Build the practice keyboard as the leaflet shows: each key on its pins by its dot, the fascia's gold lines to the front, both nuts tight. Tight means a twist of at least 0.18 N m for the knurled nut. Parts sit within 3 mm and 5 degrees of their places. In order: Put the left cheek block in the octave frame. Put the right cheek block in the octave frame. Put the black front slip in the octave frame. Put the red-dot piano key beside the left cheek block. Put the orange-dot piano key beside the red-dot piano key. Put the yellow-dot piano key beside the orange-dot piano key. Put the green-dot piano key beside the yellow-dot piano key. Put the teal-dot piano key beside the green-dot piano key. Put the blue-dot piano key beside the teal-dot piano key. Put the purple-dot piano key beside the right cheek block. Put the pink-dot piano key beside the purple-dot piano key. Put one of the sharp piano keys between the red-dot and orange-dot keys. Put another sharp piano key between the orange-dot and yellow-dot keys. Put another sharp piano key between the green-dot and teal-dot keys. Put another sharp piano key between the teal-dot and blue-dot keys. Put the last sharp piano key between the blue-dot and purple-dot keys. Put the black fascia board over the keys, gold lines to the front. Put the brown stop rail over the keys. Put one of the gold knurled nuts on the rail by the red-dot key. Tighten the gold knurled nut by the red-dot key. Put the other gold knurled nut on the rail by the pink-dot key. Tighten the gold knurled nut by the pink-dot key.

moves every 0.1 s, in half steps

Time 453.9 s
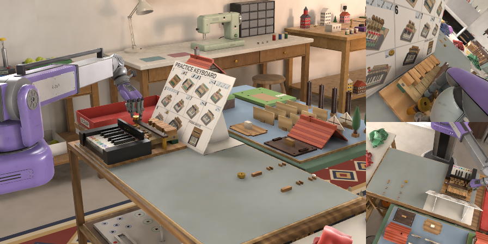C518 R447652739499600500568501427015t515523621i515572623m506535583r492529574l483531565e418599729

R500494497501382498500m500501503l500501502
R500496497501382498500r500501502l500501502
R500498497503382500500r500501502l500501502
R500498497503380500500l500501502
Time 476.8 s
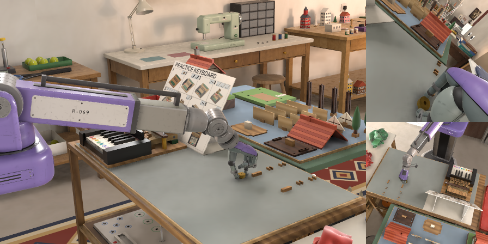C518 R541669627500600500585500553007t515530622i515567623m507536587r492532578l482532570e496613603

Rt501505498i501495499m500500499l501500500
Rt501511496i501490498m500499496r500499496l501499497
Rt502517494i502486497m500498496l502499496
Ri502486497m500498496r500499496
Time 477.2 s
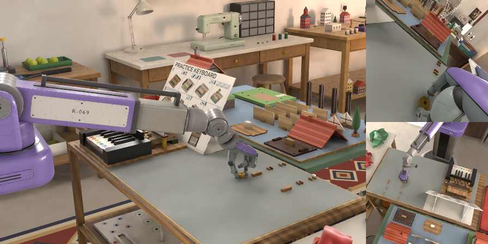C518 R541669627499600500585500553004t515532621i515566623m507535583r492531575l483531567e496613603

Rt501514495m500498496r500499496l502500496
R500494500t501513496i502485497m500498496r500499496l501499496
R498476499m500499496r500499496l501499496
R498456499m500499496r500499496l501499496
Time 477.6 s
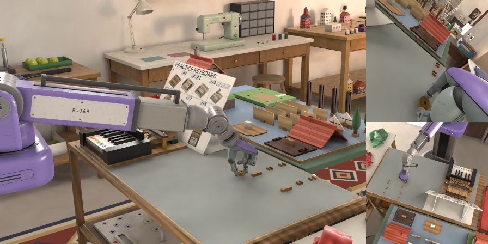C518 R541667627500600500585500553003t515531621i515566623m507533579r492530572l483530563e496611603

R498448499m500499496r500499496l501500496
R500450500m500499496r500499496
R498468499m500499496r500499496
Rm500499496r500500496l500501498
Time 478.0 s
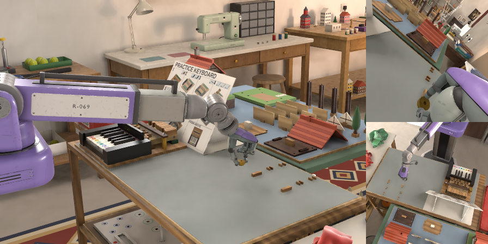C518 R541658627500600500585500553003t515531622i515565623m507532575r492529567l483530559e496604603

hold
Rm500500497r499500497
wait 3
R501500498
hold
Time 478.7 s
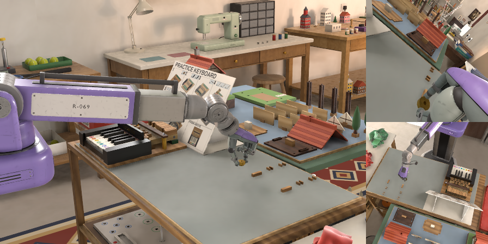C518 R541658627500600500585500553002t515531622i515565623m507532571r492529565l483531557e496604603

R498498499
hold
hold
R496478502
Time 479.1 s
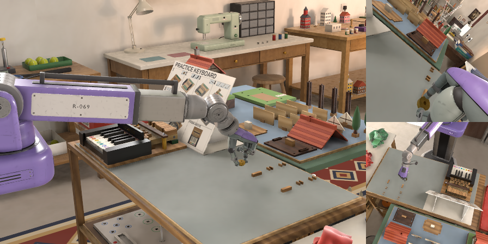C518 R541657627499600500585500553002t515531622i515565623m507532571r492529565l483531557e496604603

R491456508
R470438527498504499500
R448434548498508499500
R427450569500512500500
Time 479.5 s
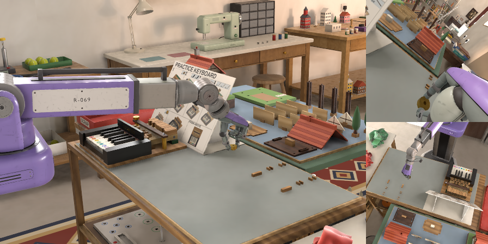C518 R533645635500600499587500550002t515531622i515565623m507532571r492529565l483531557e489594608

R414474582502514501500
R407488590500514500500
R407496590500514500500
R406498591502516501500
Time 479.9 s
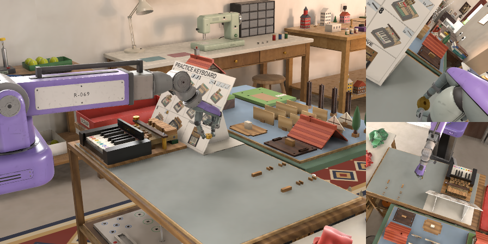C518 R513643655500600499592500540002t515531622i515565623m507532571r492529565l483531557e470591625

R406500591502516501500
R407500590500514500500
R409498588500514500500
R409498588502514501500
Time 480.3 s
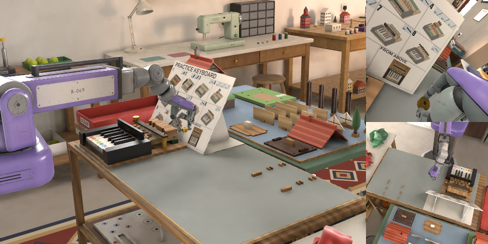C518 R496643672501600499595500530002t515531622i515565623m507532571r492529565l483531557e452591643

R412500584502514501500
R423506574502512501500
R436512561502510501500
R457522540502506501500
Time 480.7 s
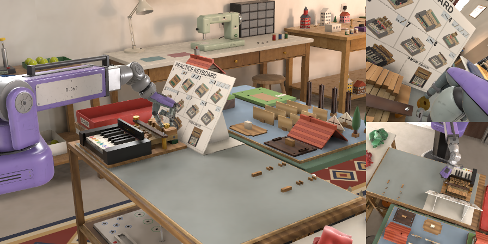C518 R478645689501600500598499521002t515531622i515565623m507532571r492529565l483531557e438593658

R478530521
R493520505500502503500
R497506500
hold
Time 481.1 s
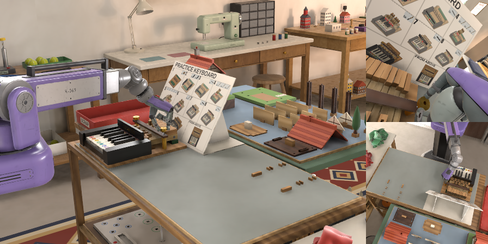C518 R476649691500600500598500519002t515531622i515565623m507532571r492529565l483531557e436596661

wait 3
R503498497
hold
hold
R500496497
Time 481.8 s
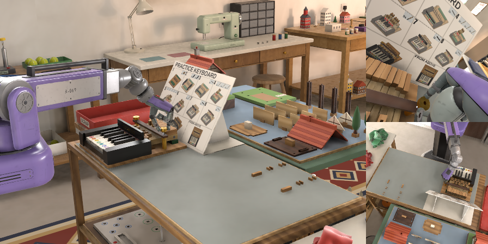C518 R476649691500600500598500519002t515531622i515565623m507532571r492529565l483531557e436596661

hold
hold
R500500497
hold
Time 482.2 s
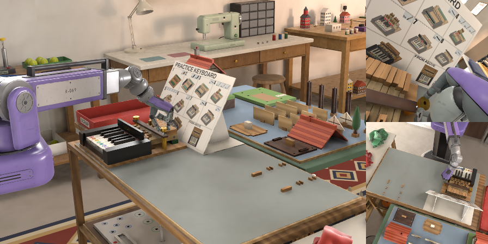C518 R476649691500600500598500519002t515531622i515565623m507532571r492529565l483531557e436596661

R500502497
R498504499
R500504500
R501504498
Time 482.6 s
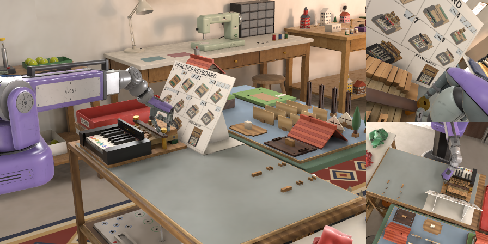C518 R476650691500600500598500519002t515531622i515565623m507532571r492529565l483531557e436597661

R500504497
R500506497
R500504497
hold
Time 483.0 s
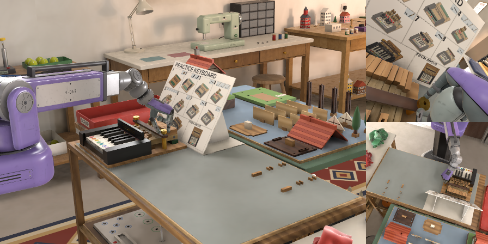C518 R476652691500600500598500519003t515530622i515565623m507532571r492529565l483531557e436598661

hold
R501500498500520500500t501520493i503481495m500501499r500500498
R501500498500546500500t501521492i503479494
R500500500500574500500t501524491i504477493
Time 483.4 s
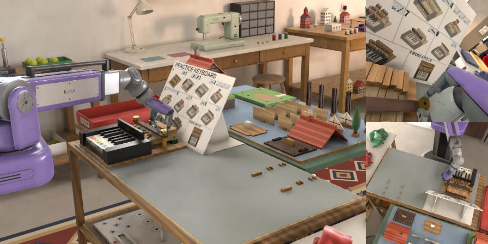C518 R476652691500600500600500497003t514531622i515564622m507533570r492529564l483531557e436598665

R501500498500596500500
R501500498500606500500
R501500498499606502500
R501498498499606502500t505524491
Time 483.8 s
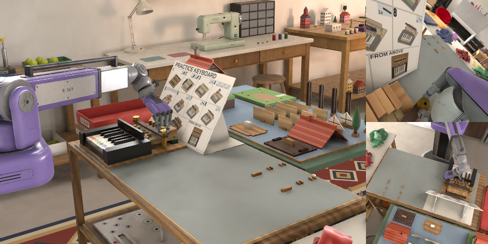C518 R476652691500600501570501429002t512531622i517564623m507533570r492529564l483531557e441598683

R500498497497602500500
R500500497497584500500t507524491
R501500498499564502500
R501498498500534503500
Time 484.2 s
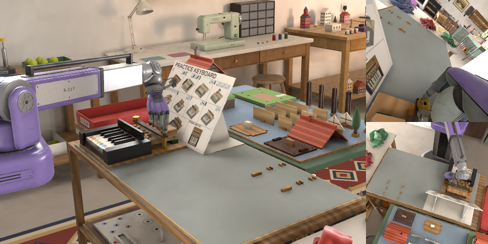C518 R476652691501600500522500402003t513531622i517564623m507533570r492529564l483531557e453599695

R501498498499512502500
Rt507524490
hold
Rt505518494i501483496
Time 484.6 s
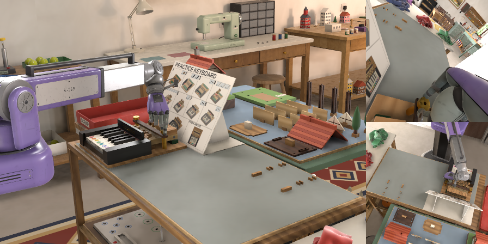C518 R476652691500600500520500402003t514531622i517564623m507533570r492529564l483531557e454599696

Rt501506498i500494499r500500499
Rt499500500i501500500r500499500
Rt499499500i501501500r499500500
Rr500500499
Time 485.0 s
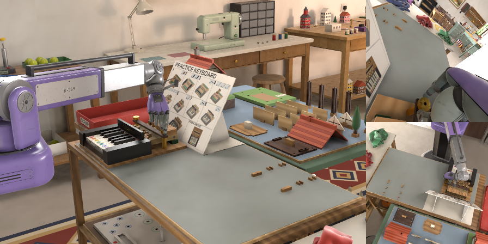C518 R477652691500600500520500402006t513529622i517566623m507533570r492528565l483531557e454599696

Rt500499500i500501500r500500499
Rt500497499i500503500
Rt501493499i500506500m500500504r500500503l500500503
Rt502495500i499505500m500501505l500500505
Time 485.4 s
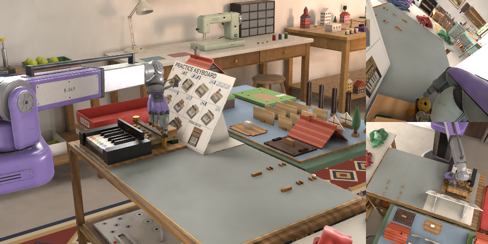C518 R477652691500600500520500402010t513526622i517569623m507533571r492528565l483531557e454599696

Rm500501511r499502508l500501510
R500498497502492501500t501500500i499500500m499502511l500500506
R498496499502454501500i499500500m500501507r500501504
R498494499501414498500m500501505r500501503l500500505
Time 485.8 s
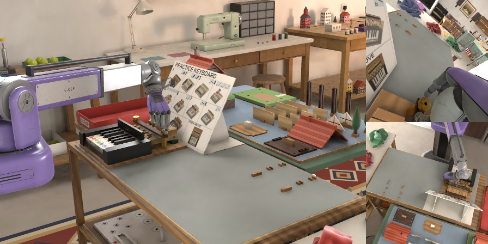C518 R477651691499600500541501409015t515523622i516572623m507534583r492530573l482531565e451599694

R498494496501394498500m500501503r500501503
R498494496501388498500r500501503
R498496499501386498500m499501502r500501502l500501502
R498498499501386498500m500501502
